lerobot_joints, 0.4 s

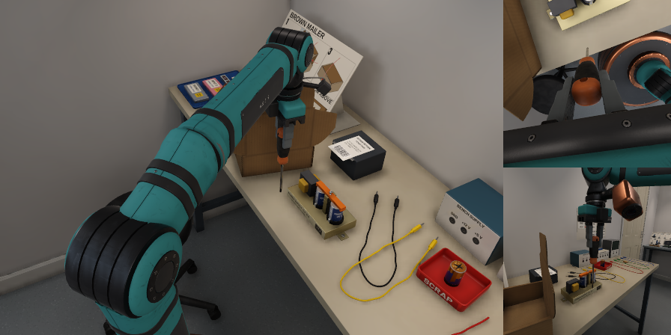R joints -60 -11 100 0 91 -135, 304 415 1058, 0 0 -100, 26 -97 0, 31. Base. Camera 160 -434 1703, 6 76 -65, 100 -8 0
{"j1.pos": -59.6, "j2.pos": -11.0, "j3.pos": 100.4, "j4.pos": 0.1, "j5.pos": 90.5, "j6.pos": -135.4, "grip.pos": 28, "forward.pos": 0.0, "left.pos": 0.0, "turn_left.pos": 0.0}

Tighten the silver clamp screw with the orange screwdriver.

{"j1.pos": -52.5, "j2.pos": -8.2, "j3.pos": 93.3, "j4.pos": -0.1, "j5.pos": 94.8, "j6.pos": -161.6, "grip.pos": 20, "forward.pos": 0.0, "left.pos": 0.0, "turn_left.pos": 0.0}
